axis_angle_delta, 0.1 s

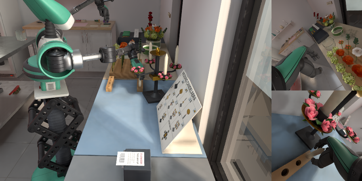R 578 -41 107, 0 -5 -100, 14 -99 5, 33, tips 15 23 124, 24 70 125, 6 71 125, -10 40 66, -21 39 59. L 479 411 439, 8 4 -100, -50 -86 -7, 33, tips 15 -23 124, 24 -71 126, 6 -71 125, -10 -40 66, -21 -39 60. Base. Camera -10 -1339 743, 35 81 -46, 92 -39 1

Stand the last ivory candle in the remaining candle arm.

right position: 0.0 0.0 0.0; gripper: 2.2; thumb: 0.0 0.8 0.0; index: 0.0 -0.8 0.0; middle: 0.0 -0.9 0.0; ring: 0.0 0.0 0.0; little: 0.0 0.0 0.0
left position: 0.0 0.0 0.0; gripper: 3.2; thumb: 0.0 0.0 0.0; index: 0.0 0.0 0.0; middle: 0.0 0.0 0.0; ring: 0.0 0.0 -0.1; little: 0.0 0.0 0.0
base: 0.0 0.0 0.0
